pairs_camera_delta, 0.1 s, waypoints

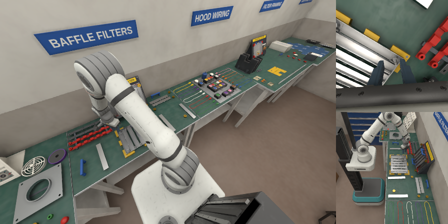R -368 124 791, 1 64 77, -94 -24 22, 32. Base. Camera 769, 0 -64 -77

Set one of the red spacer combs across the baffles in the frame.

position x=-70 y=+11 z=-7 rotation rx=+0.0 ry=+9.0 rz=+11.0
